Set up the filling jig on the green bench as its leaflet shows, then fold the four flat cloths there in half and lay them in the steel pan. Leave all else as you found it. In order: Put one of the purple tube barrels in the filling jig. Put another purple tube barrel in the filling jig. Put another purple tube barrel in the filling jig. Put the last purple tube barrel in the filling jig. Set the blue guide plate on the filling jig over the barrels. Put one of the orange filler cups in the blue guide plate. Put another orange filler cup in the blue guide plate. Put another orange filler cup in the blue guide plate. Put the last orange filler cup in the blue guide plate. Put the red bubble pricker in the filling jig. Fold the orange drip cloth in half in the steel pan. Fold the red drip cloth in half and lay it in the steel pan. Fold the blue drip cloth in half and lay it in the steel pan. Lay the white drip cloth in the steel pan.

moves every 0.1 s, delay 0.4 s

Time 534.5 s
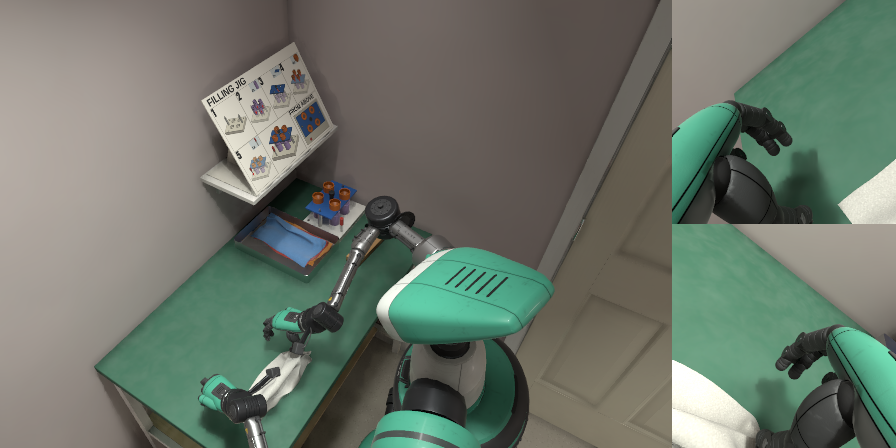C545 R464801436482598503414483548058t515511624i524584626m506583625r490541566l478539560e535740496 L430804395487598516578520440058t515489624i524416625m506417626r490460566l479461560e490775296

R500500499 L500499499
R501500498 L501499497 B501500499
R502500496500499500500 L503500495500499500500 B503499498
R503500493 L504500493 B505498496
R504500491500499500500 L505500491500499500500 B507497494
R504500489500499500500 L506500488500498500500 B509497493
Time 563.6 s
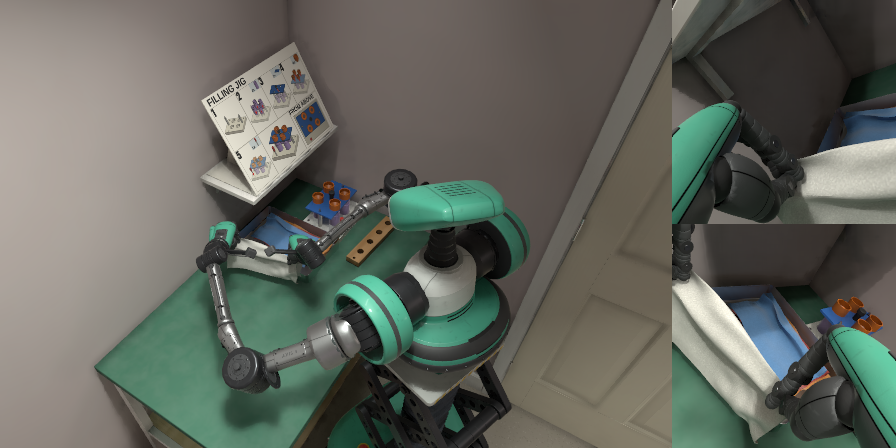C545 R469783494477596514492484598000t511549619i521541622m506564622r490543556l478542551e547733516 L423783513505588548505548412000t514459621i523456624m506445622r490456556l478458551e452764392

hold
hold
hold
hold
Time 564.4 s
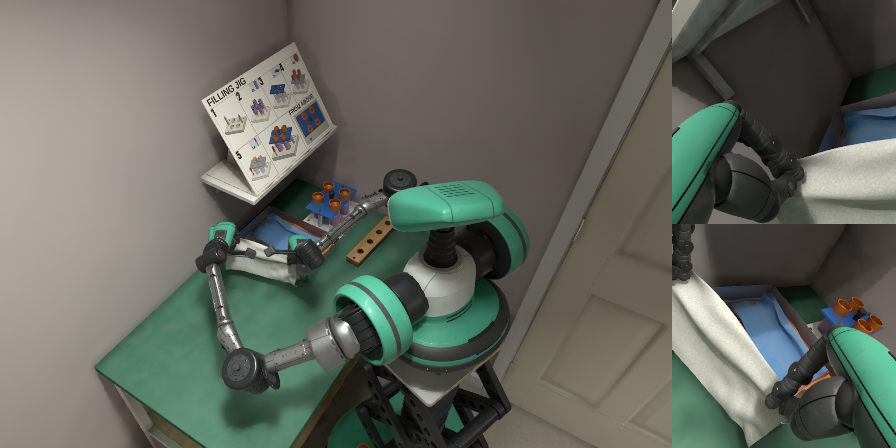C545 R469783494477596514492484598000t511549619i521541622m506564622r490543556l478542551e547733516 L423783513505588548505548412000t514459621i523456624m506445622r490456556l478458551e452764392

hold
hold
hold
hold
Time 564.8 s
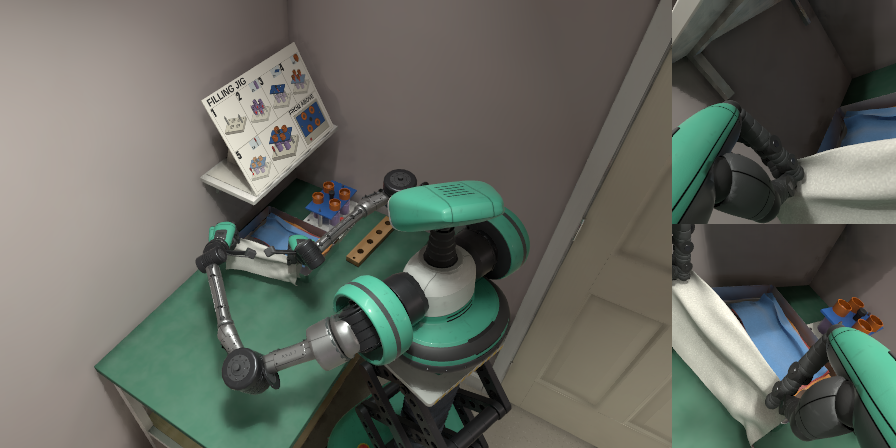C545 R469783494477596514492484598000t511549619i521541622m506564622r490543556l478542551e547733516 L423783513505588548505548412000t514459621i523456624m506445622r490457556l478458551e452764392

hold
hold
hold
hold
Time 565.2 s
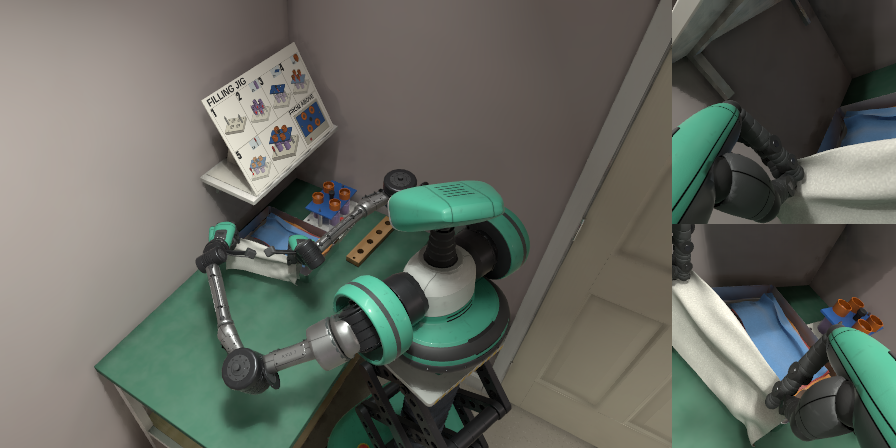C545 R469783494477596514492484598000t511549619i521541622m506564622r490543556l478542551e547733516 L423783513505588548505548412000t514459621i523456624m506445622r490456556l478458551e452764392

hold
hold
hold
hold
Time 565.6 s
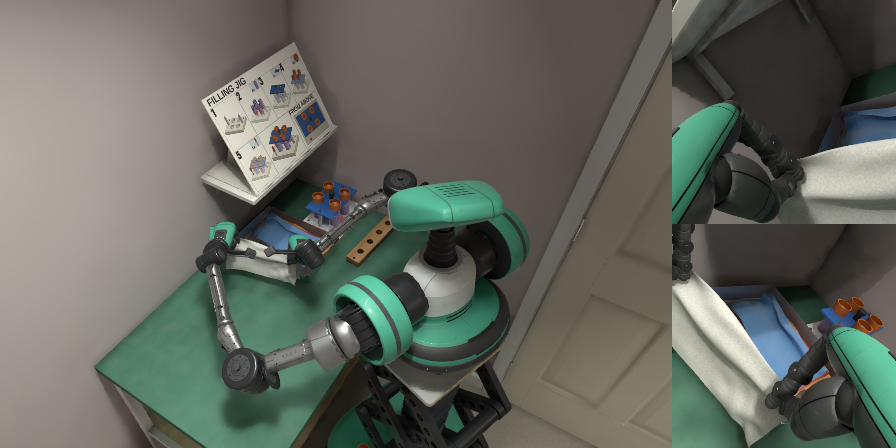C545 R469783494477596514492484598000t511549619i521541622m506564622r490543556l478542551e547733516 L423783513505588548505548412000t514459621i523456624m506445622r490457556l478458551e452764392

hold
hold
hold
R500500501 L500500501
R500501502500501500500 L500501503
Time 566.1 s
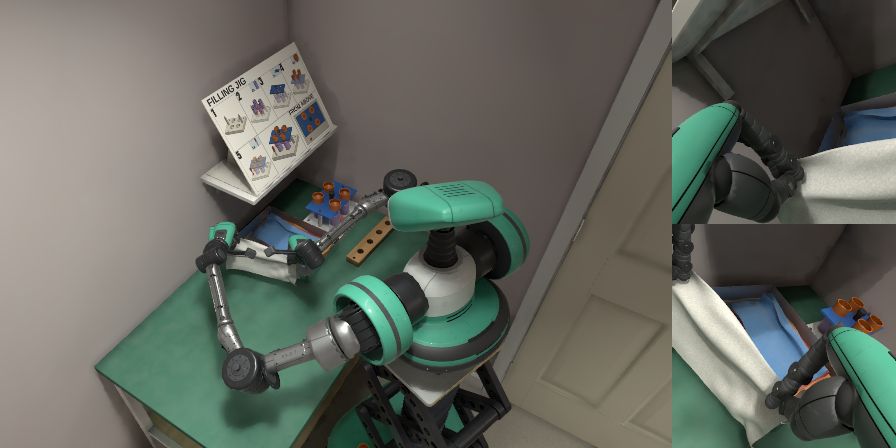C545 R469783494477596514492484598000t511549619i521541622m506564622r490543556l478542551e547733516 L423783513505588548505548412000t514459621i523456624m506445622r490457556l478458551e452764392

R499502503 L500502506501501500500
R499503503500502500500 L500503508501502500500
R499504505501503500500 L500504510501502500500
R498505506501503501500 L500505512501502500500
R498505507500503501500 L500505514502503501500
R498506508500504500500e500509499 L500506516502503501500
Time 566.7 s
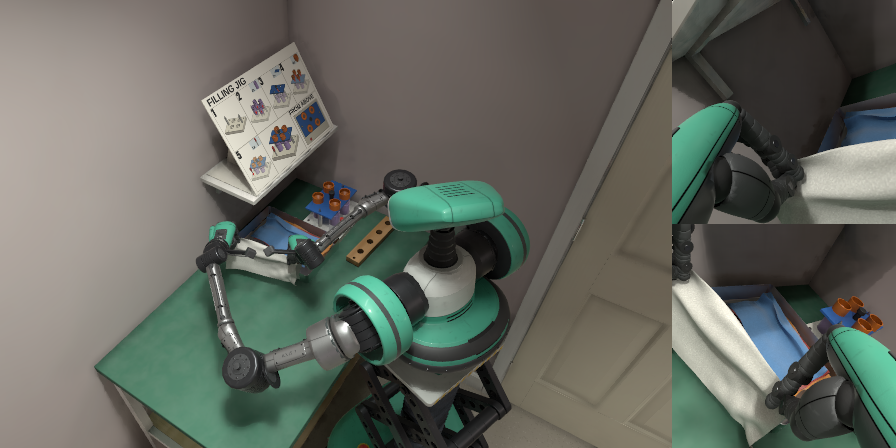C545 R468783495478596514493484599000t511549619i521541622m506564622r490543556l478542551e547733516 L423783514505587548505548412000t514459621i523456624m506445622r490456556l478458551e452765394

R498507509500504500500e500512499 L501507517502503500500
R499508510501504500500e501511500 L502508518502503500500
R501508512501503500500e503509503 L503508518
R503508513500502500500e505505506 L504507518501501501500
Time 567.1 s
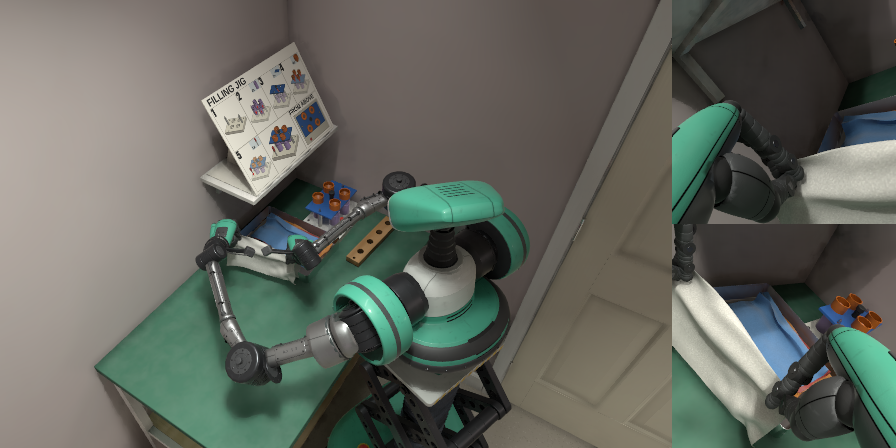C545 R467785497477596515497484599000t511549619i521541622m506564622r490543556l478542551e546734515 L423785519507586550501550413000t514459621i523456624m506445622r490456556l478458551e453768400

R506508514 L505506517501501501500
R507508514500501500500 L507507517501501500500
R508507515e509508509 L508508517
R508507515500501501500 L508508517
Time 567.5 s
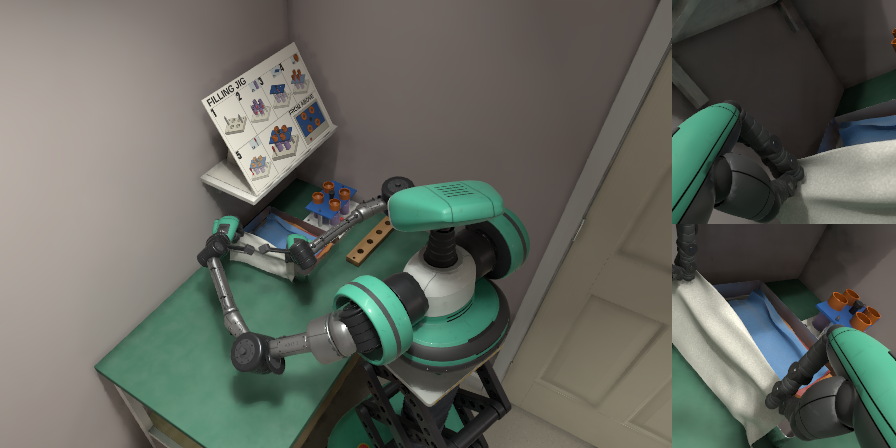C545 R467789502478596517502483598000t511549619i521541622m506564622r490543556l478542551e546739515 L424789527509585551497552414000t514459621i523456624m506445622r490456556l478458551e454770408

R508508516 L508508516
R508509515500501500500 L508508516501500501500
R509508515 L508507517
R510507515 L509507516
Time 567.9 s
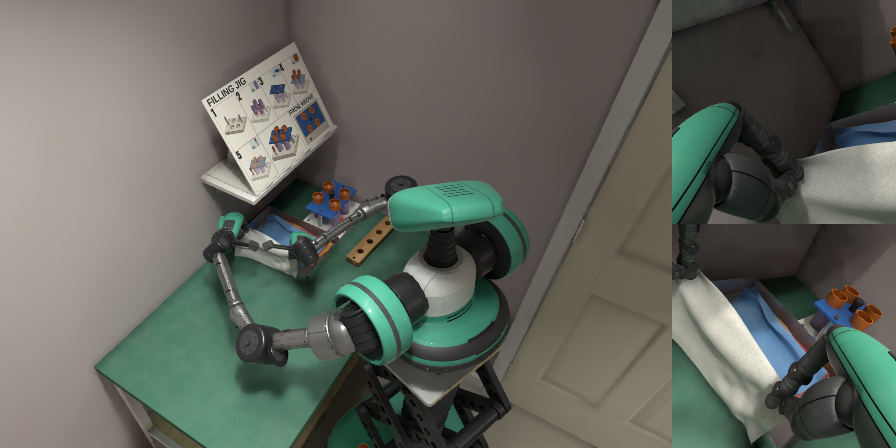C545 R469792508479596517504483598000t511550619i521541622m506564622r490543556l478542551e550741519 L426792534510585552496553415000t514459621i523456624m506445622r490457556l478458551e456772415

R510508516 L509507516500500500500
R510508515 L509508516
R511508515 L510508516
R511508516 L510507515
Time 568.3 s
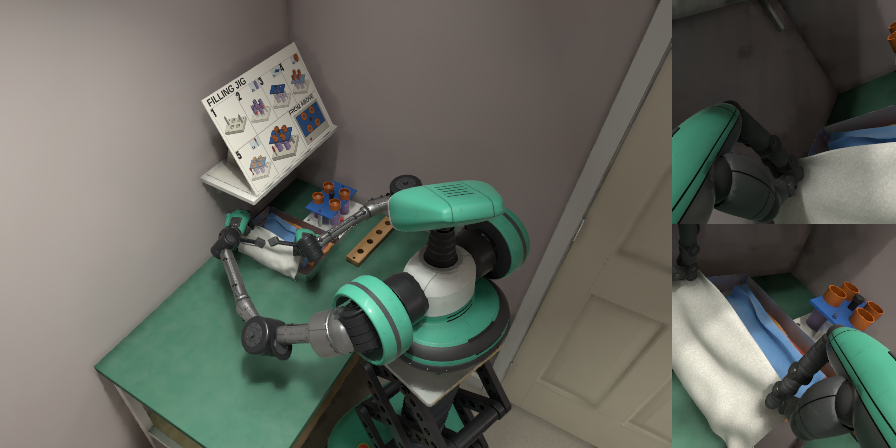C545 R472796515478596518505483598000t511550619i521541622m506564622r490543556l478542551e554743523 L430796542510585553495553415000t514459621i523456624m506445622r490457556l478458551e458773422

R511509515e511500508 L510508515
R511509515 L510508515
R510508515 L509508515
R510508514 L509508514
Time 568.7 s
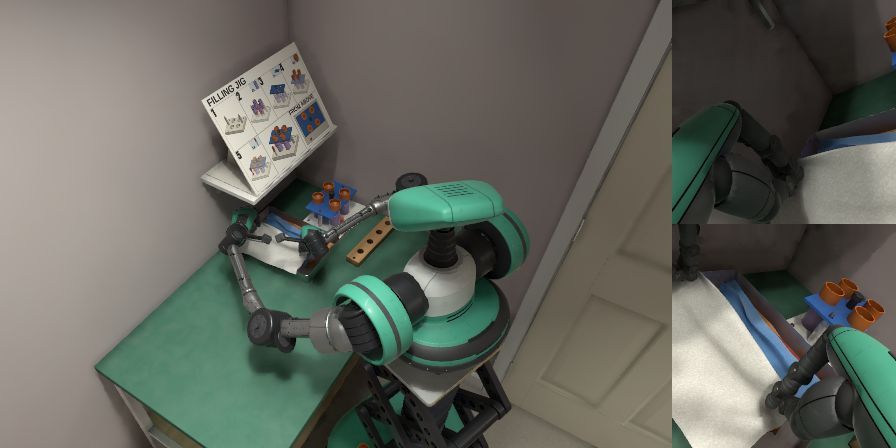C545 R476799522478596518505483598000t511550619i521541622m506564622r490543556l478542551e559745528 L434800549510585552495553415000t514459621i523456624m506445622r490457556l478458551e461774428

R509507512 L508507512
R508507510 L506506510
R506506508 L505505508
R505504507 L504504506
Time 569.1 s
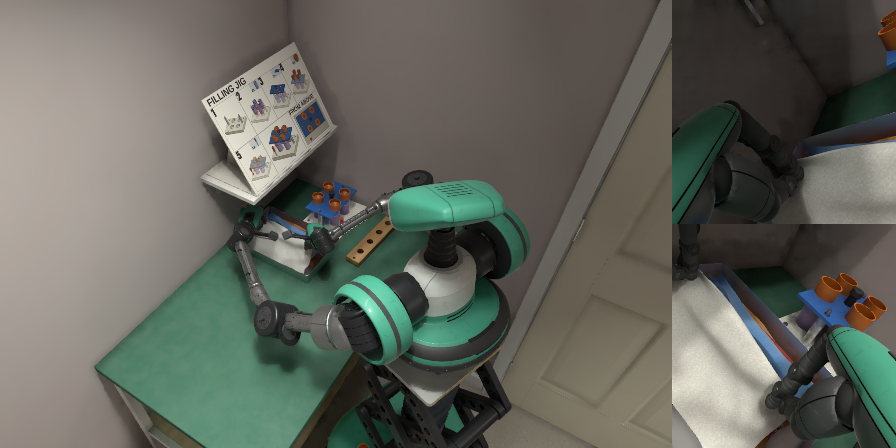C545 R480803529478596518505483598000t511550619i521541622m506564622r490543556l478542551e564745531 L438803555510585552495553415000t514459621i523456624m506445622r490457556l478458551e465774435

R504503505 L503502505
R503502503 L502502504
hold
R501500500
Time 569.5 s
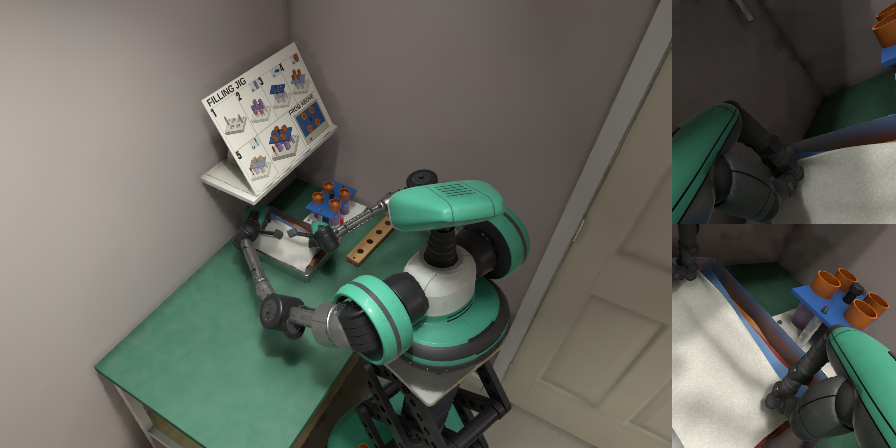C545 R483806534478596518505483598000t511550619i521541622m506564622r490543556l478542551e568746533 L441806560510585552495553415000t514459621i523456624m506445622r490456556l478458551e467773439

hold
hold
R502500501 L500500501
R502500502 L501500502
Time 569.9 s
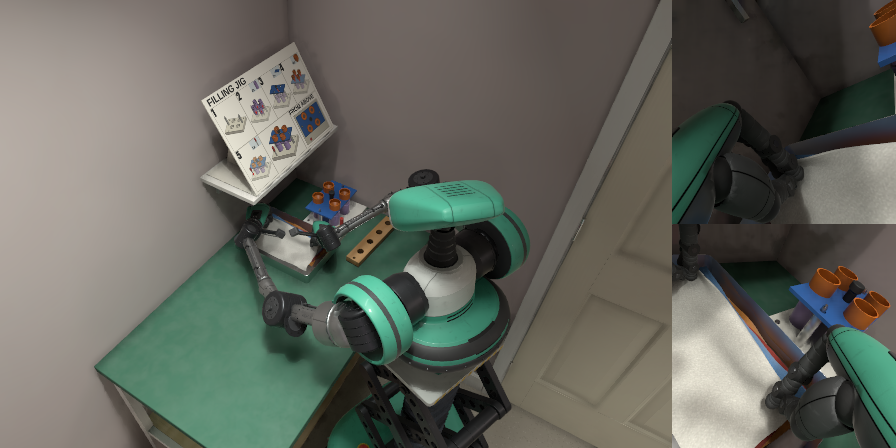C545 R484807535478596518505483598000t511550619i521541622m506564622r490543556l478542551e569747534 L442807562510585553495553415000t514459621i523456624m506445622r490457556l478458551e469773441

R503500503 L502500503
R503500504 L503500504
R503501504 L503500505
R504501504 L503501505
R503500504e501496502 L503501504
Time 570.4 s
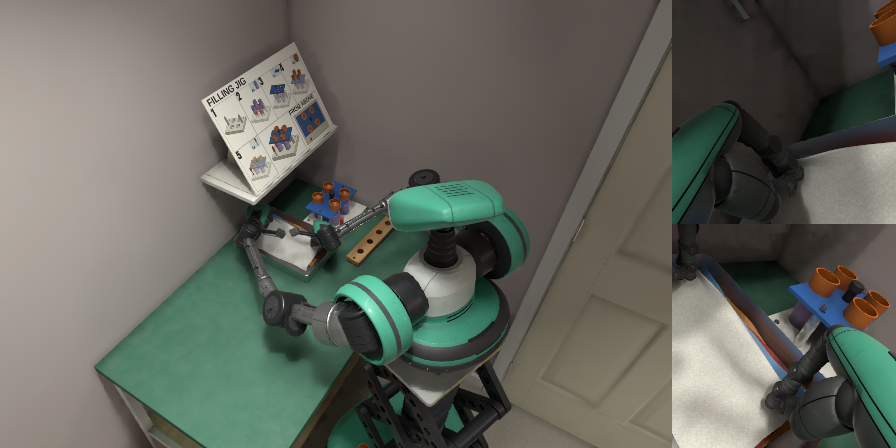C545 R484808536478596518505483598000t511550619i521541622m506564622r490543556l478542551e570747534 L442808562510585553495553415000t514459621i523456624m506445622r490457556l478458551e469773442

R502500503
L500500501
hold
hold
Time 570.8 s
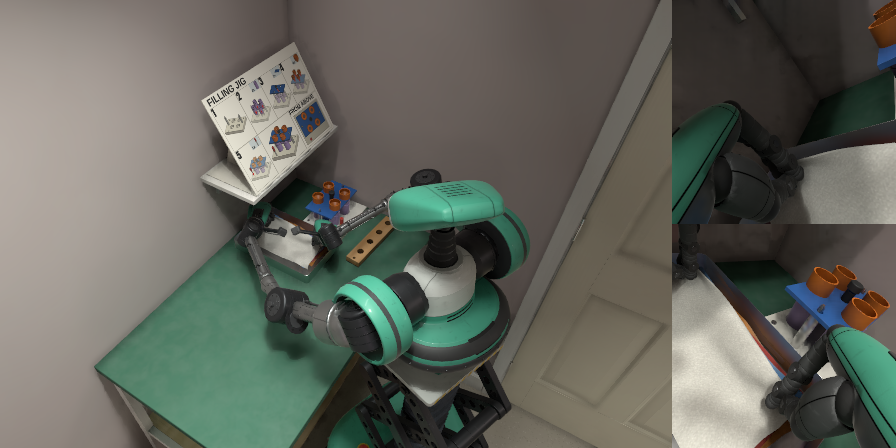C545 R486808538478596518505483598000t511550619i521541622m506564622r490543556l478542551e571747535 L443808564510585552495553415000t514459621i523456624m506445622r490456556l478458551e470772444

hold
R501500500
R501501500498501500500 L500500500499500500500
R500502500497501499500 L500501500
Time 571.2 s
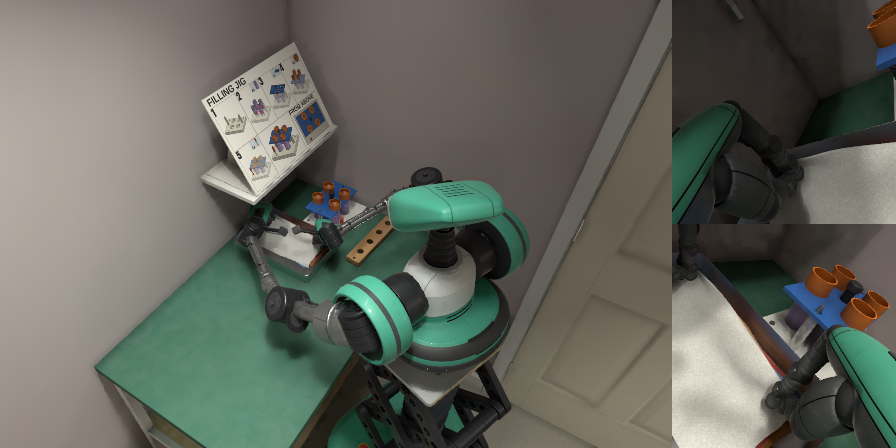C545 R486808538478596518505483598000t511550619i521541622m506564622r490543556l478542551e572746535 L444808565510585553495553415000t514459621i523456624m506445622r490457556l478458551e470772444

R500502500496500499500 L500501500499500500500
R500502500495500499500 L500501500499500500500
R501503501495500499500 L500501501498500500500
R502503502496500499500 L501501503
R503502504 L503501504
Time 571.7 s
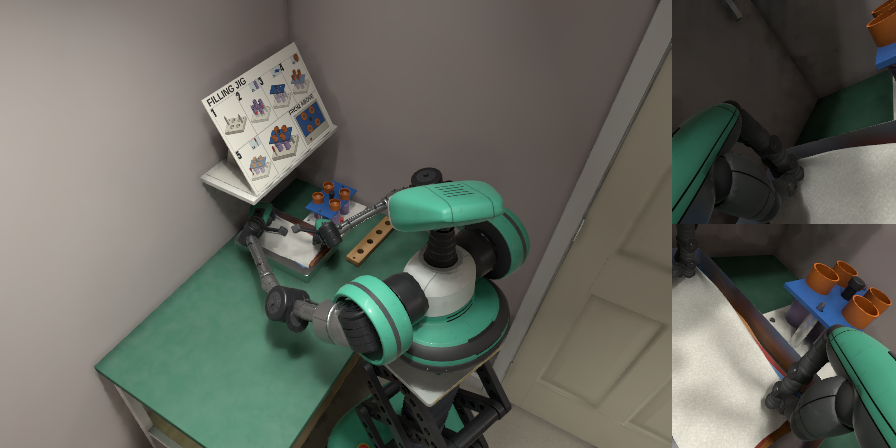C545 R486809539479597515506486599000t511550619i521541622m506563622r490543556l478542551e572746535 L444809565510585552495552415000t514459621i523456624m506445622r490457556l478458551e470772445

R503501504499500499500 L503501504
R503500503 L502500504
R502499502
hold
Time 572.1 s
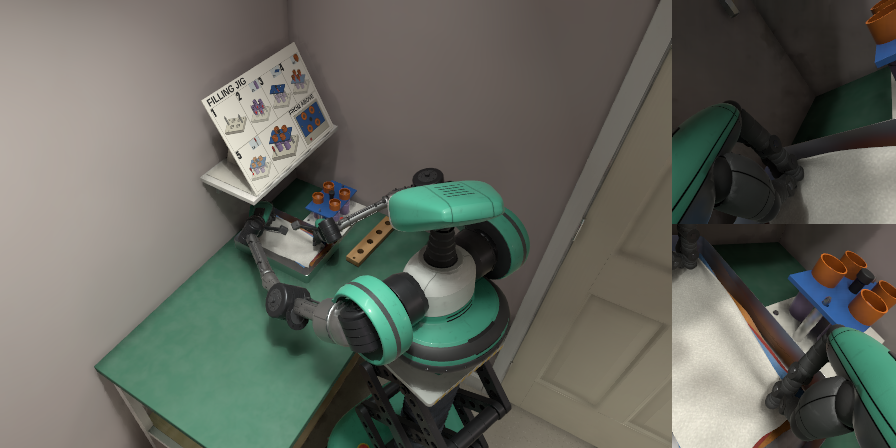C545 R486810539481598509505492600000t511550619i521541622m506564622r490543556l478542551e573747536 L444809566510586550495550414000t514459621i523456624m506445622r490456556l478458551e471771446

L500499500
hold
Rt506512494 Lt504483493
Rt506508497i499495498m500496499r500500501 Lt504487495i497507497m500503499r499501501l500500501
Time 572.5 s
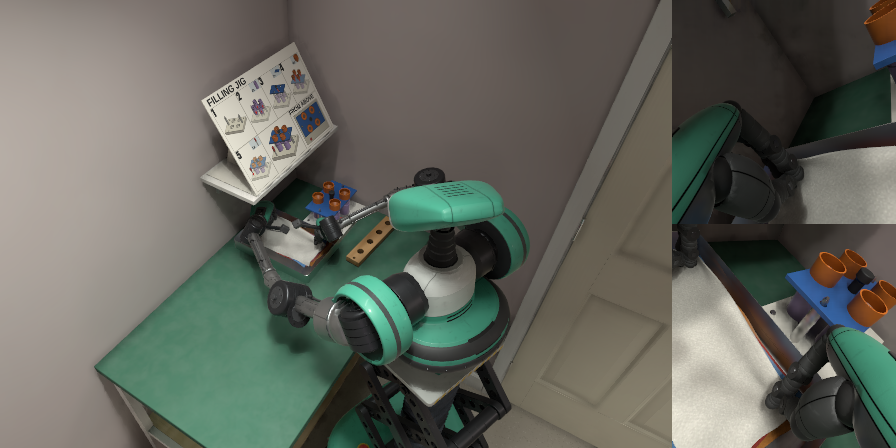C545 R487810541482598508505493600000t511550619i521541622m506564622r490543556l478542551e574747536 L445810567510586550495550414000t514459621i523456624m506445622r490456556l478458551e472770448

R500499499t505493502i503510502m500501501r500500503l501499504 Lt502500500i501493501m500494501l501502503
Rt503477505i504522504m501506502r500498508l501498507 L499498499t501516503i503478503m501486503r500504506l501503505
R499498498t503472506i502526503m501509503r500498505 Lt501520503i502478502m501484503r500502509l500502504
Rt503476505i502521502r500499503 L500499498t501517502i501481500l500501503
R499498499i500512500r500500502l500500502 L500499498i499486499
Li499491498r500500502l501500502
Rr500500502 L500499500i499493498
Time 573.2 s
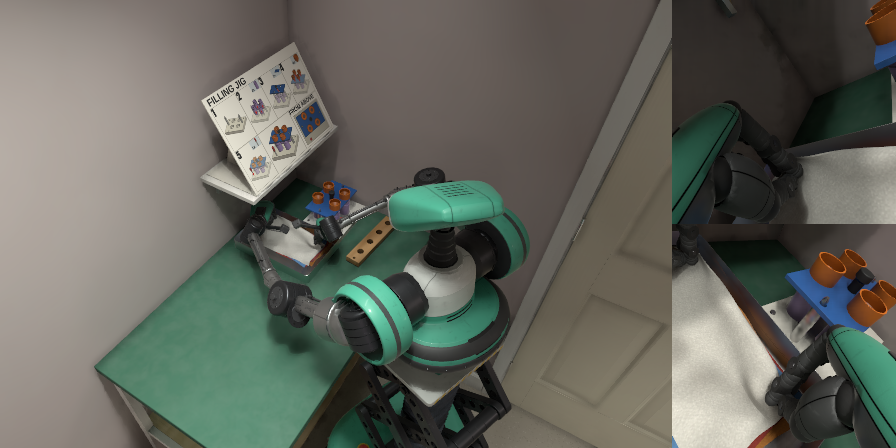C545 R487810540482598508505493600000t512546620i522547623m506565623r490542560l479540555e574747536 L445809567510586550495551414002t514461622i523449626m506440623r490458558l478460553e471770447

Rr500500502 Ll501500502
Lm499500500
Rr500499501 Lt500495500i500499501m499502500
Lt501489499i500504501m500505499r500500497l500499499
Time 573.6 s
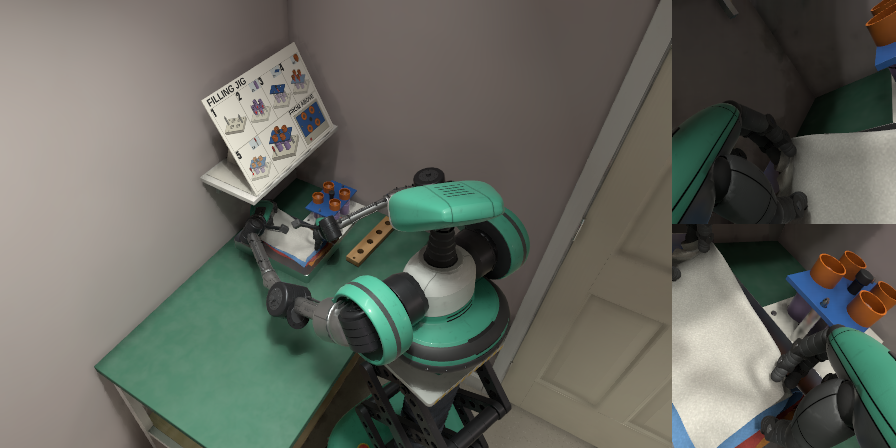C545 R487810540482598508505493600034t515522624i524570626m507572626r490541564l479539559e573746536 L444809566510586550495551414035t515478624i524428625m507428625r490460565l478461557e471771447

Lt501482496i500508500m500508497l500500498
Lt501484496i499509499m500508497r500500497l501500497
Lt499510501i500500501m500496501r500500502l500500502
Lr500500502l500500502
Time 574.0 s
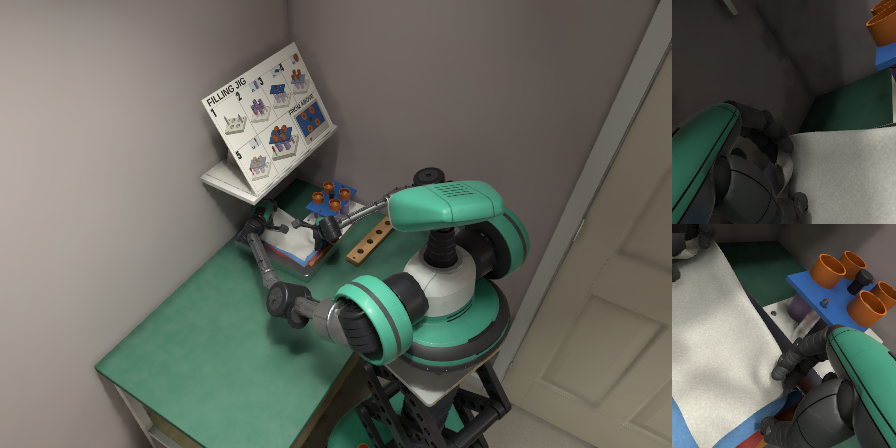C545 R487810540482598508505493600035t515522624i524571626m507572626r490541566l479540559e573746536 L444809566510586550495550414036t515478624i523425624m506428625r490460566l479461558e471771447

Lt499515503m500493502r500500502l500500503
L501499500r500500501
hold
hold
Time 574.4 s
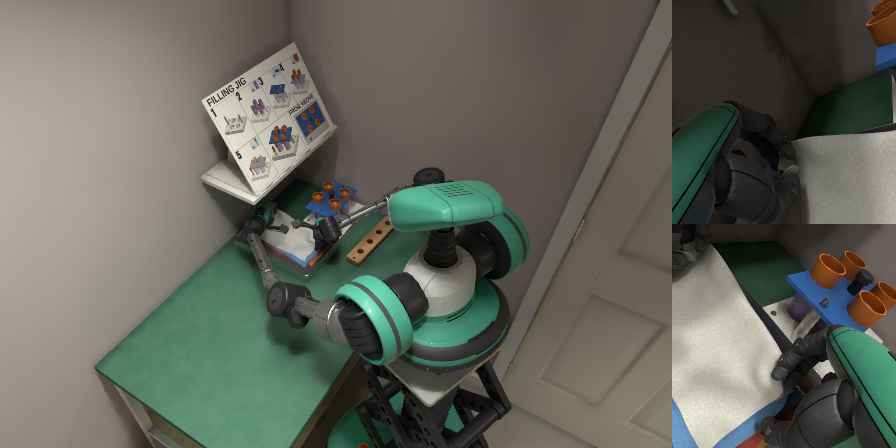C545 R487810540482598508505493600035t515522624i524571626m507572626r490540566l479540559e573746536 L444809566510586550495551414014t516463621i523432624m506435623r490460564l479461557e471771447

hold
hold
R500496499
R501492499
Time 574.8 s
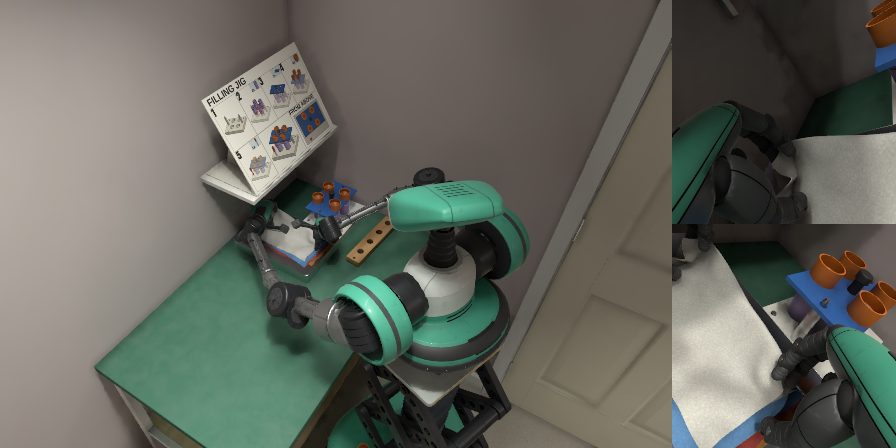C545 R487810540482598508505493600035t515522624i524571626m507572626r490540566l479540559e573746536 L445809566510586550495551414034t515478624i523429626m506429625r490460566l479461559e471771447

R502489498501498500500
R503487497503496500500
R504487495505494500500
R505489493506492499500
R506492492507490499500e506490504
R506494492508489499500
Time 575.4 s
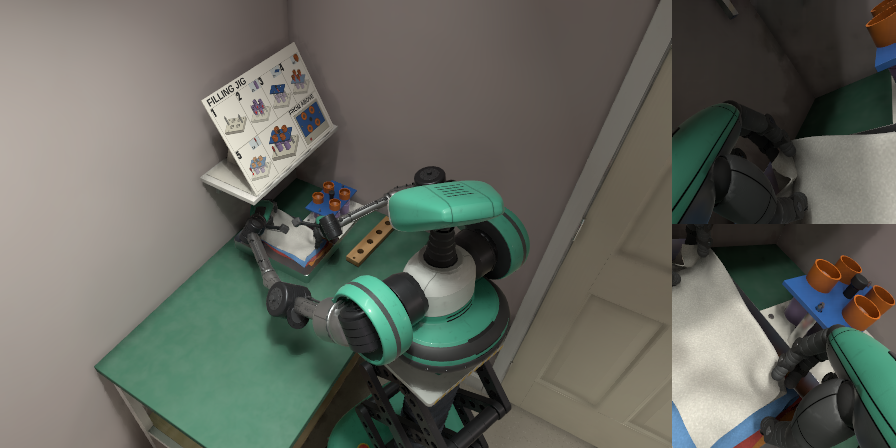C545 R487807539482598508504492600035t515522624i524571626m507572626r490540566l479540559e574745537 L445809566510586550495551414034t515478624i523429626m506429625r490460566l479461559e471771447

R507495492508489499500
R507496492507489500500
R507498491507489501500
R508499491507489501500
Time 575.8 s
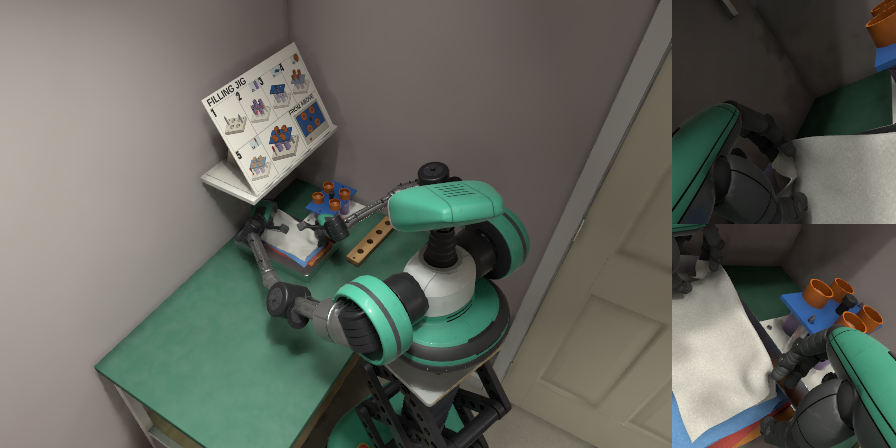C545 R489802537481597515492483598035t515522624i524571626m507572626r490540566l479540559e577742538 L445809566510586550495551414034t515478624i523429626m506429625r490460566l479461559e471771447

R507499490507489501500
R507500491507489501500e508494503
R508500491507489501500e509493503
R508499491506489501500
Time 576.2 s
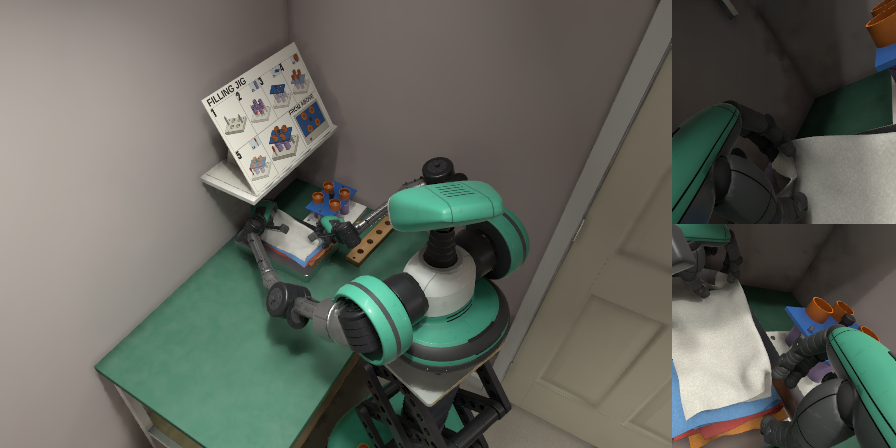C545 R492801534478595523476472593035t515522624i524571626m507572626r490540566l479540559e580740540 L445809566510586550495551414034t515478624i523429626m506429625r490460566l479461559e471771447

R506499492505490501500
R505500493505492501500
R504500495504494500500
R503500497502496500500
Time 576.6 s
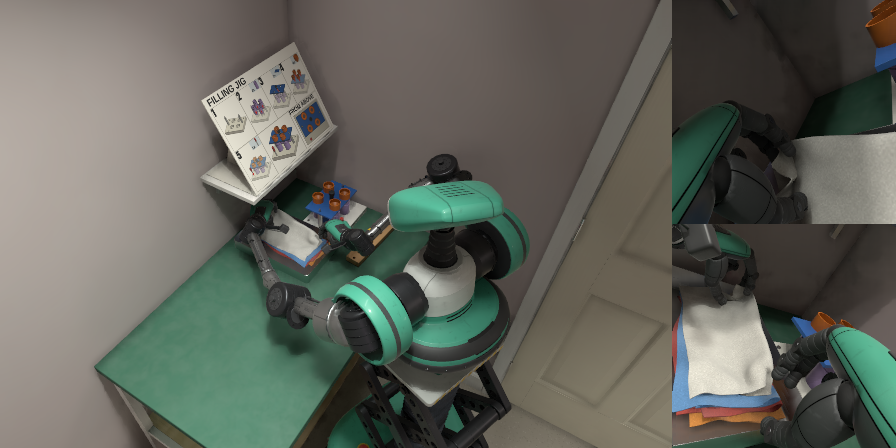C545 R495800530472592528462462584035t515522624i524571626m507572626r490540566l479540559e584737542 L445809566510586550495550414034t515478624i523429626m506429625r490460566l479461559e471771447

hold
hold
R500500500
hold
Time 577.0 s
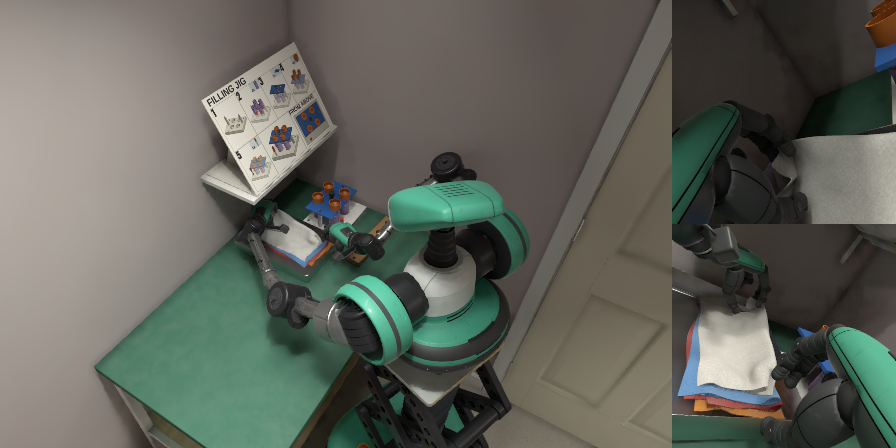C545 R497800527467589531452456576035t515522624i524571626m507572626r490540566l479540559e587737542 L445809566510586550495551414034t515478624i523429626m506429625r490460566l479461559e471771447

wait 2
L500501499
L500502499
L500503500
L501503500
L501502500
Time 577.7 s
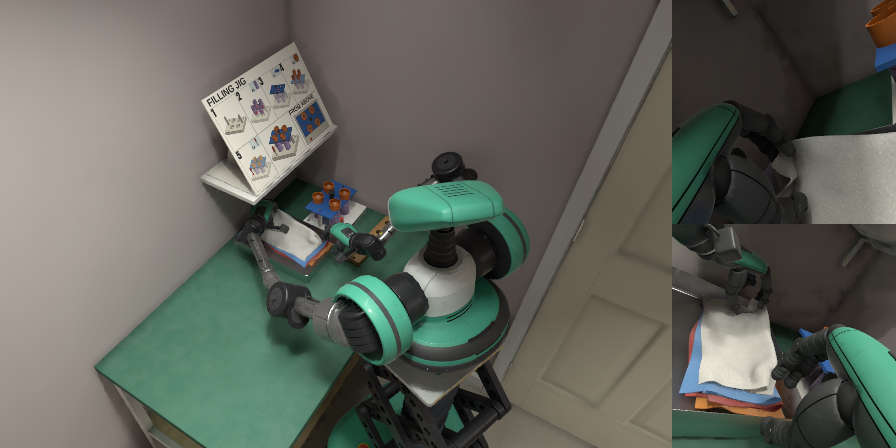C545 R498800527466589531451455575035t515522624i524571626m507572626r490540566l479540559e588737543 L445809566510586550495551414034t515478624i523429626m506429625r490460566l479461559e471771447

L500502500
hold
hold
hold
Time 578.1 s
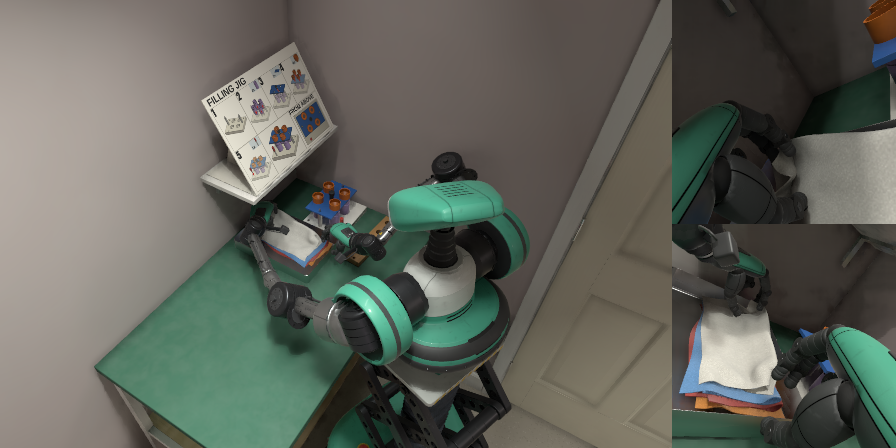C545 R498800527466589531451455575035t515522624i524571626m507572626r490540566l479540559e588737543 L445810566510586550495551414034t515478624i523429626m506429625r490460566l479461559e471771447

L500501500
L500502500
L501502500
L501502500
hold
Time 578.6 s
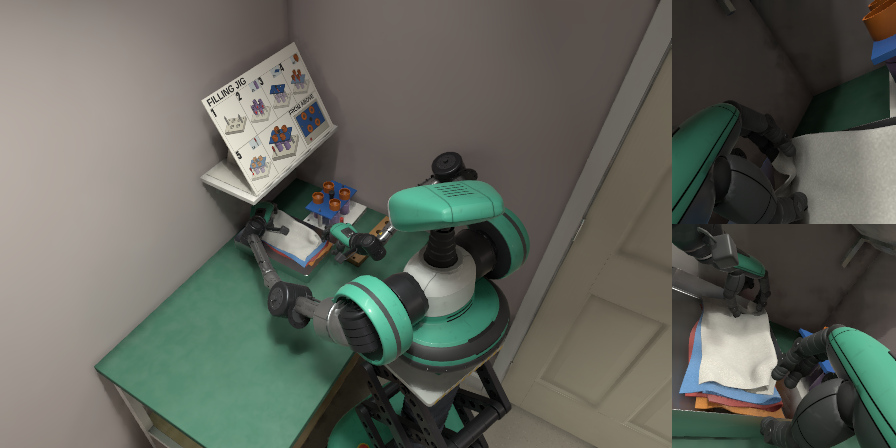C545 R498800527466589531451455575035t515522624i524571626m507572626r490540566l479540559e588737543 L445811566510586550495551414034t515478624i523429626m506429625r490460566l479461559e472771447

hold
L500500499
hold
hold
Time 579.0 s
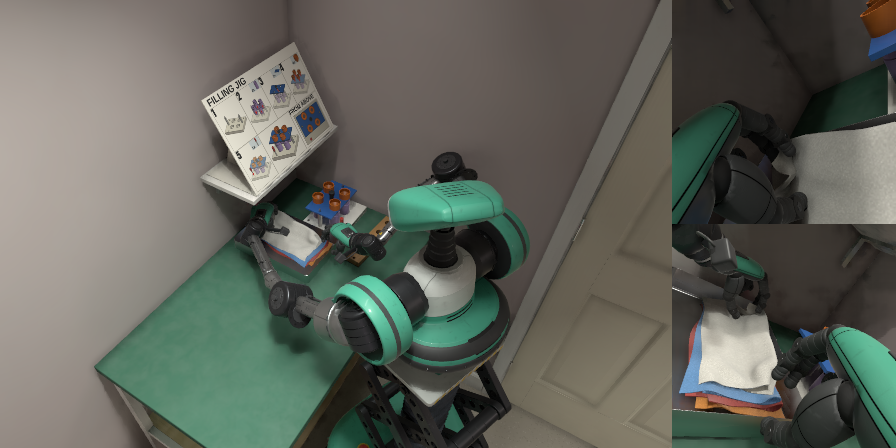C545 R498800527466589531451455575035t515522624i524571626m507572626r490540566l479540559e588737543 L445812566510586550495551414034t515478624i523429626m506429625r490460566l479461559e472771448

L500501500
hold
L499501499
L498501497
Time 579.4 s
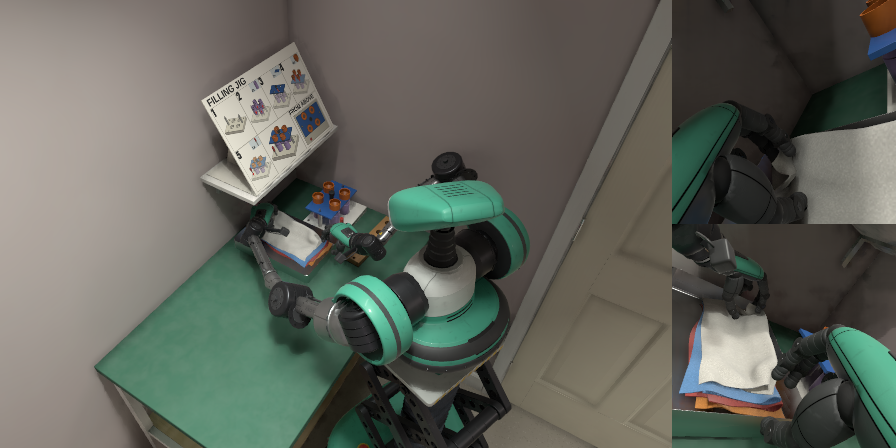C545 R498800527466589531451455575035t515522624i524571626m507572626r490540566l479540559e588737543 L445812566510586550495551414034t515478624i523429626m506429625r490460566l479461559e472771447

L497501495
L497500495
L498499495
L498499495
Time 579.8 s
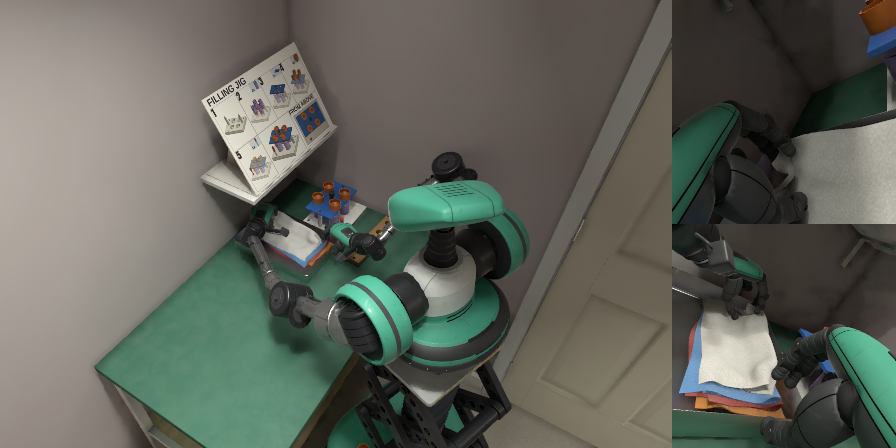C545 R498800527466589531451455575035t515522624i524571626m507572626r490540566l479540559e588737543 L444812566510586550495551414034t515478624i523429626m506429625r490460566l479461559e472771448

L497500495
L497500495
L498500496
L499500497
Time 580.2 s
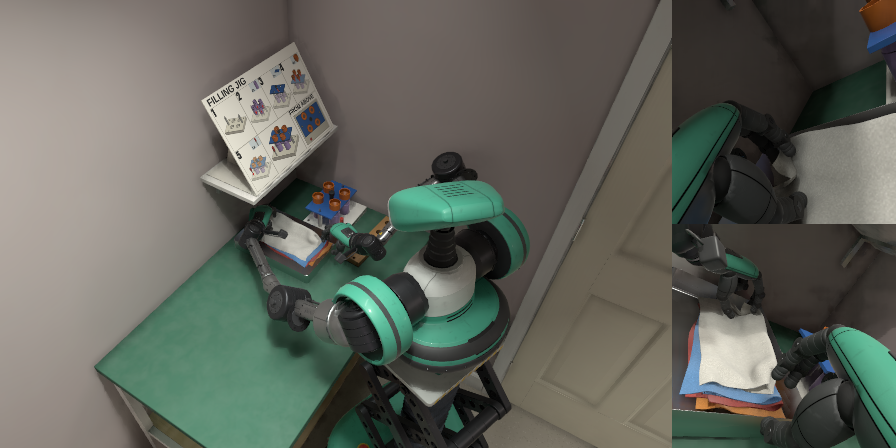C545 R498800527466589531451455575035t515522624i524571626m507572626r490540566l479540559e588737543 L443813564510586550495550414034t515478624i523429626m506429625r490460566l479461559e471772445

hold
hold
hold
L499500500t500501500
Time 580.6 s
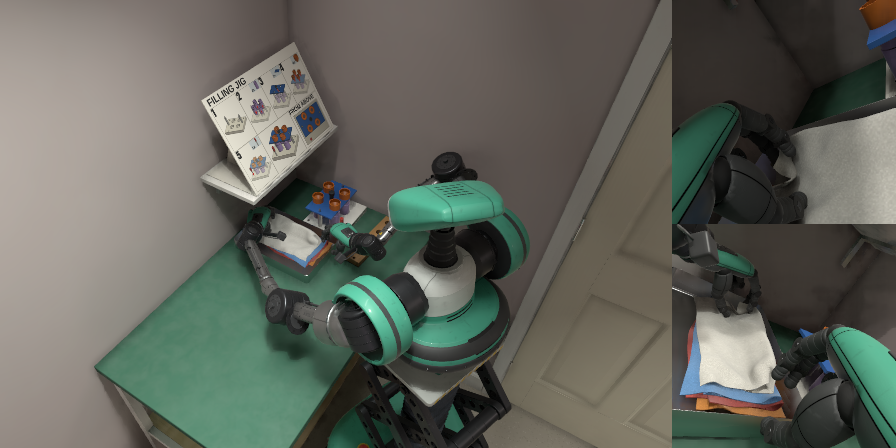C545 R498800527466589531451455575035t515522624i524571626m507572626r490540566l479540559e588737543 L442813562510586550495551414034t515478624i523429626m506429625r490460566l479461559e470773443

L499500499
L498500497e495498496
L498501495e495499495
L498501495e497501495
L498501494e497503495
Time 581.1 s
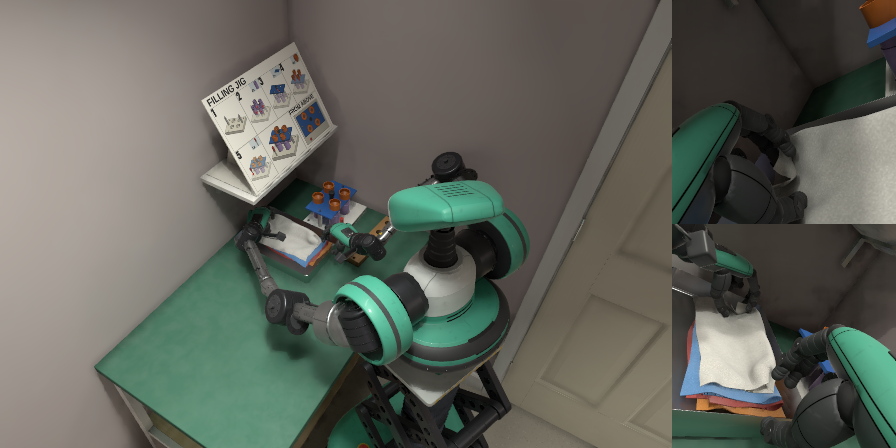C545 R498800527466589531451455575035t515522624i524571626m507572626r490540566l479540559e588737543 L442813562510586550495550414034t515478624i523429626m506429625r490460566l479461559e470774443

L498500495e497502495
L497499495e498502496
L497499495t500502501
L498500495
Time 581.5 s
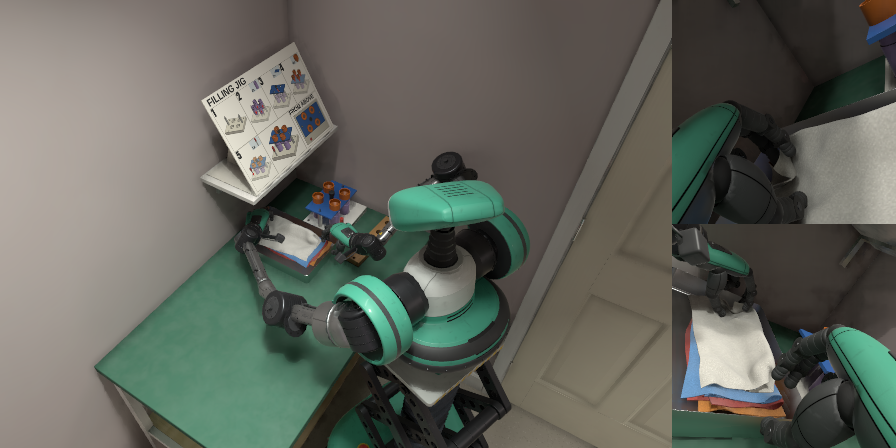C545 R498800527466589531451455575035t515522624i524571626m507572626r490540566l479540559e588736542 L441813560510586550495551414034t515478624i523429626m506429625r490460566l479461559e469773441

L498500496
L499500497
Lt499501500
hold
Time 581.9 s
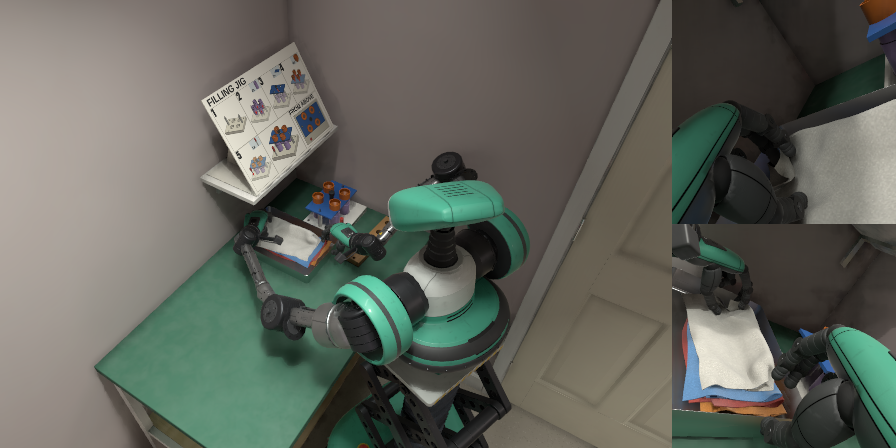C545 R498800527466589531451455575035t515522624i524571626m507572626r490540566l479540559e588737543 L440813558510586550495551414034t515478625i523429626m506429625r490460566l479461559e468774439

hold
L500498500
L499496500
L498494501
L498494502
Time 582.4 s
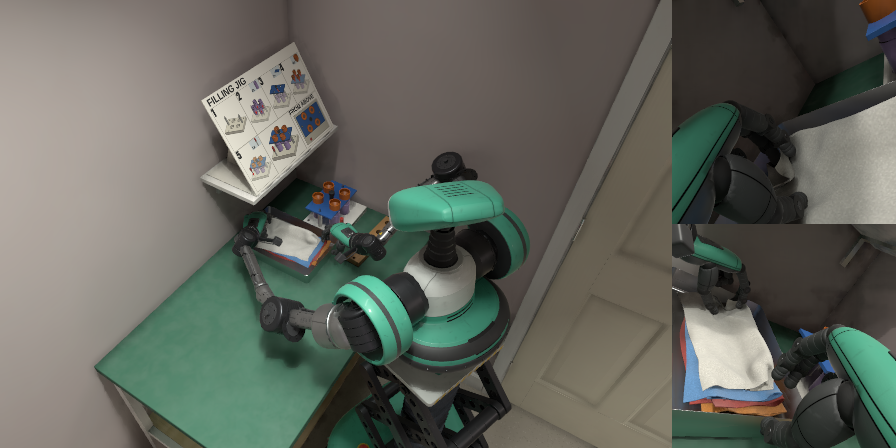C545 R498800527466589531451455575035t515522624i524571626m507572626r490540566l479540559e588737543 L440813557510586550495550414034t515478625i523429626m506429625r490460566l479461559e467775438

L498496502
L498498502t500499500
L498499502
hold
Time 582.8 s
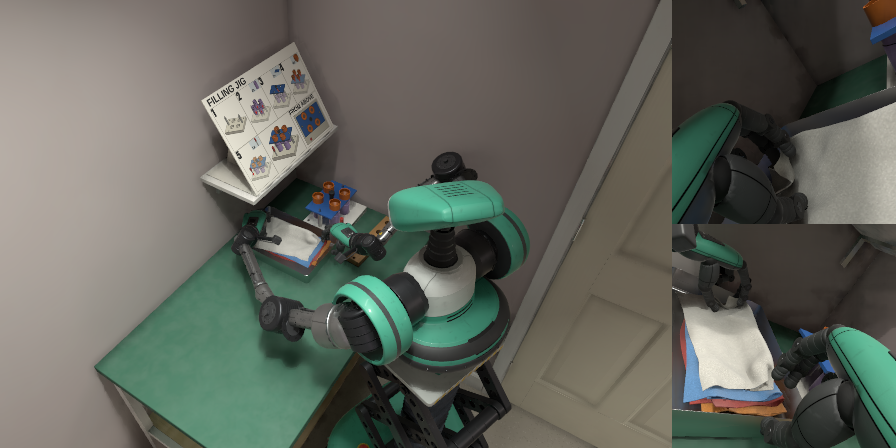C545 R498800527466589531451455575035t515522624i524571626m507572626r490540566l479540559e588737543 L439811557510586550495551414035t515479625i523429626m506429625r490460566l479461559e467774438

hold
hold
Lt500493500i500506500m500504501
hold
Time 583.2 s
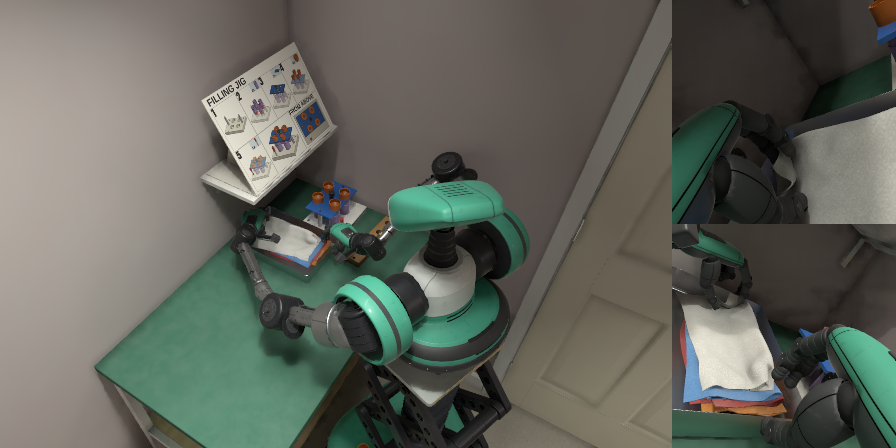C545 R498800527466589531451455575035t515522624i524571626m507572626r490540566l479540559e588737542 L438811558510586550495550414034t515478625i523429626m506429625r490460566l479461559e467773439

Li500506500m500505500
Lt500494500i500506500m500506500
Lt500495500i500506500m500506500
Lt500494500i500506500m500506500
Lt500494499i500507499m500506499
Lt500494499i500506499m500506499
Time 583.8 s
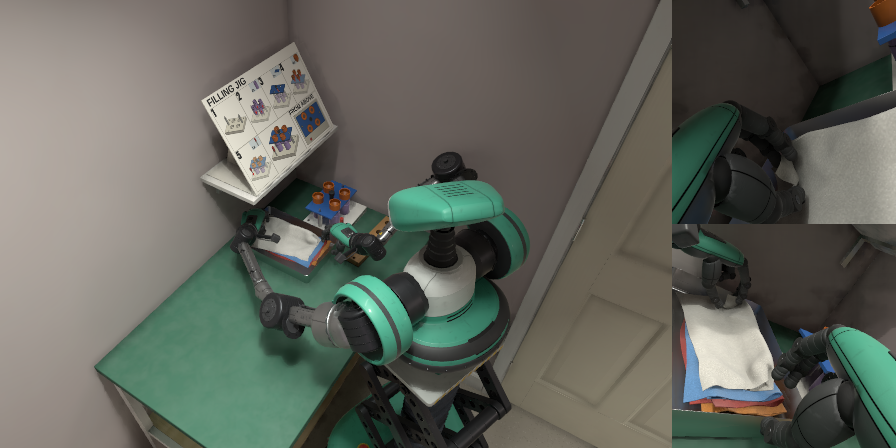C545 R498800527466589531451455575035t515522624i524571626m507572626r490540566l479540559e588737542 L438811558510586550495551414023t515472625i523434626m506432626r490460566l479461559e467773439

Lt500495500i500506500m500506500
Li500504500m500505500
Lt500496500i500505500m500505500
Lt500494500i500506499m500505500
